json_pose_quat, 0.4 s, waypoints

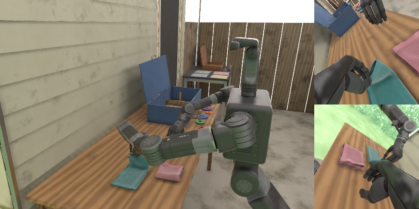R 365 -212 882, 5 13 -99, 33 93 14, 29, tips 15 25 124, 21 69 125, 4 69 125, -13 69 122, -28 71 109. L 539 -18 870, 0 4 -100, -1 100 4, 1, tips 17 -42 122, 21 -59 125, 4 -58 125, -13 -54 121, -27 -57 109. Base. Camera 15 1083 1572, 33 -89 -31, -94 -35 1
{"right": {"position": [0.365, -0.212, 0.882], "rotation": [0.012, 0.169, 0.983, 0.069], "gripper": 0.029, "thumb": [0.015, 0.025, 0.124], "index": [0.021, 0.069, 0.125], "middle": [0.004, 0.069, 0.125], "ring": [-0.013, 0.069, 0.122], "little": [-0.028, 0.071, 0.109]}, "left": {"position": [0.539, -0.018, 0.870], "rotation": [0.002, -0.003, 1.000, 0.020], "gripper": 0.001, "thumb": [0.017, -0.042, 0.122], "index": [0.021, -0.059, 0.125], "middle": [0.004, -0.058, 0.125], "ring": [-0.013, -0.054, 0.121], "little": [-0.027, -0.057, 0.109]}, "base": [0.000, 0.000, 0.000]}

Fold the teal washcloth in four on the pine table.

{"right": {"index": [0.021, 0.068, 0.125], "middle": [0.004, 0.068, 0.125], "ring": [-0.013, 0.068, 0.122], "little": [-0.028, 0.072, 0.109]}, "left": {"position": [0.539, 0.005, 0.890], "rotation": [0.001, -0.003, 1.000, -0.010], "gripper": 0.000, "thumb": [0.016, -0.049, 0.120], "index": [0.020, -0.053, 0.123], "middle": [0.004, -0.056, 0.124], "ring": [-0.013, -0.055, 0.121]}}
